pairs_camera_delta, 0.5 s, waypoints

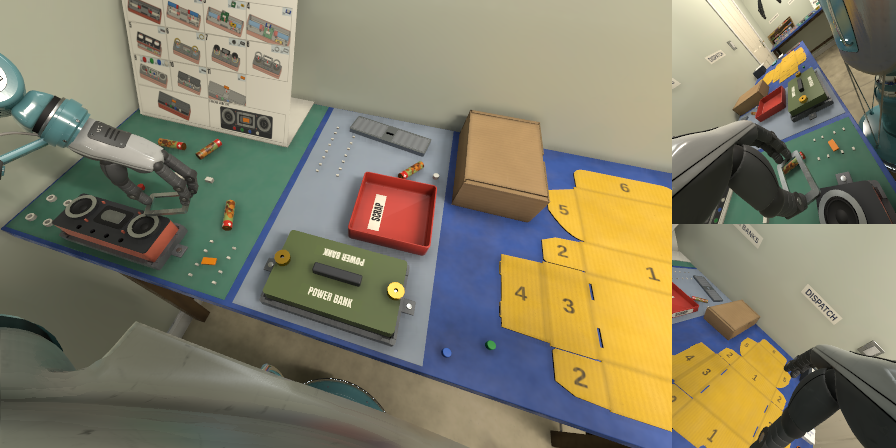R 500 84 130, 0 55 84, 31 -80 52, 96, tips 15 -12 123, 21 106 124, 4 106 125. L -286 -45 468, 1 57 82, -99 11 -6, 51, tips 14 -14 124, 24 -78 126, 7 -81 125. Base. Head 18 57. Camera 467, 0 -54 -84

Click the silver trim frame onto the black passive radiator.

R: position x=+0 y=+0 z=+0 | L: position x=-96 y=+6 z=+1 rotation rx=-0.2 ry=+10.3 rz=+16.2 grip=-15 thumb thumb_x=+2 thumb_y=-19 thumb_z=-3 index index_x=-1 index_y=+9 index_z=-1 middle middle_x=+0 middle_y=+7 middle_z=-2 | base forward=+0 left=+0 turn_left=+0.0
